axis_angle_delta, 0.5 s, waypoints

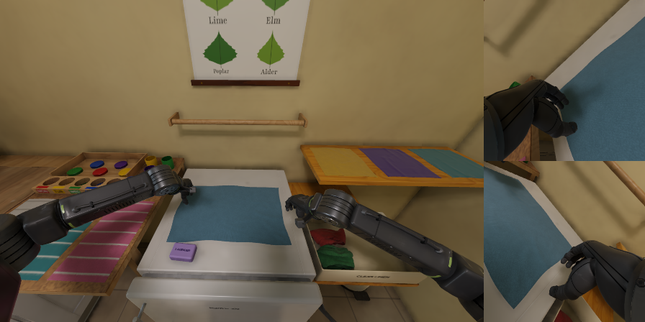R 495 -178 192, 8 2 -100, 96 26 9, 45, tips 13 10 105, 18 68 106, 4 68 105, -11 69 102, -23 71 92. L 582 210 186, 0 0 -100, -100 0 0, 34, tips 12 -16 104, 18 -63 105, 3 -63 106, -11 -63 102, -23 -65 92. Base. Head 0 34. Camera 142 0 663, 82 0 -57, 0 -100 0

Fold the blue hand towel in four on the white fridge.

right position: 3.6 2.7 -1.3; rotation: -0.02 0.32 -0.95 6.8; gripper: 4.6; thumb: 0.0 0.0 0.0; index: 0.0 -0.1 0.0; middle: 0.0 0.0 0.0; ring: 0.0 -0.1 0.0; little: 0.0 0.0 0.0
left position: 0.1 0.1 -1.0; rotation: 0.02 1.00 -0.01 0.5; gripper: 4.0; thumb: 0.1 0.3 0.0; index: 0.0 -0.3 0.0; middle: 0.0 -0.3 0.0; ring: 0.0 -0.3 0.0; little: 0.0 -0.2 0.0
base: 0.0 0.0 0.0
